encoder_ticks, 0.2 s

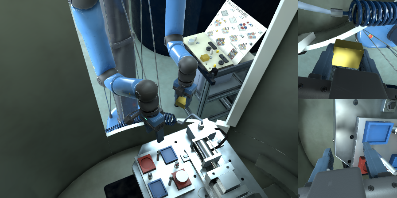R joints -3 6 120 0 -113 -90, 480 -194 451, 22 1 -98, 97 4 22, 59. L joints -30 0 116 0 -113 -45, 383 42 388, 3 -2 -100, -97 -26 -3, 50. Torso joints 806. Base. Camera 853 -485 1252, -52 36 -78, 58 81 0
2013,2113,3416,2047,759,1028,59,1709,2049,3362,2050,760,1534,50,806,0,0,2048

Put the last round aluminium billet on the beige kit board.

2023,2208,3307,2047,757,1065,69,1717,2042,3366,2046,758,1532,37,806,0,0,2048
